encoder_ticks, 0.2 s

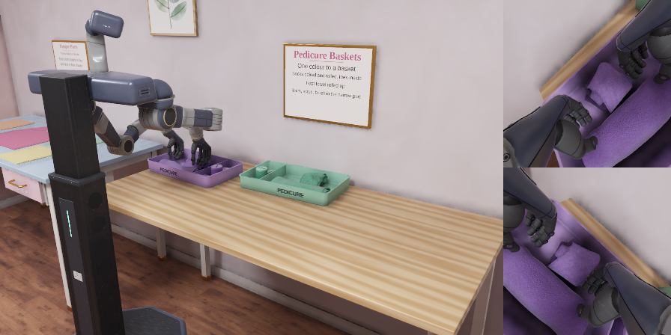R joints -4 76 -92 45 68 -62 54, 593 68 64, -30 7 -95, 95 5 -30, 26, tips 15 26 124, 21 67 126, 4 67 125, -13 68 122, -27 70 110. L joints 7 47 -1 56 12 -86 -21, 612 227 64, -30 1 -95, -91 28 29, 26, tips 15 -26 124, 21 -67 125, 4 -67 126, -13 -68 122, -28 -70 109. Torso joints 605. Base. Camera -1025 -1314 751, 79 52 -32, 54 -84 -2
2001,2910,1000,2563,2821,1339,2664,26,15,26,124,21,67,126,4,67,125,-13,68,122,-27,70,110,2132,2586,2039,2687,2185,1067,1814,26,15,-26,124,21,-67,125,4,-67,126,-13,-68,122,-28,-70,109,605,0,0,2048

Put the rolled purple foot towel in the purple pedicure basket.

2026,2927,988,2628,2780,1338,2716,26,15,26,124,21,68,125,4,67,126,-12,68,122,-27,70,110,2134,2572,2045,2742,2194,1060,1812,26,15,-26,124,21,-67,125,4,-67,126,-13,-68,122,-28,-70,109,605,0,0,2048
